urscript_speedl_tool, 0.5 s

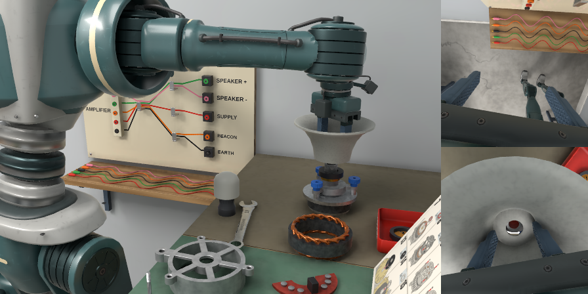R 249 331 998, 0 100 0, 49 0 -87, 59. L -448 230 1414, 0 100 0, 86 0 -51, 110. Base. Camera 481, 0 31 95, 100 2 0

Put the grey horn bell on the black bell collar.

speedl(in_tool([0.002, -0.003, 0.052, 0.00, 0.00, 0.00]), a=5) # right
rq_move(107) # right
speedl(in_tool([0.000, 0.000, 0.000, 0.00, 0.00, 0.00]), a=5) # left
rq_move(0) # left
set_base([0.000, 0.000, 0.000])
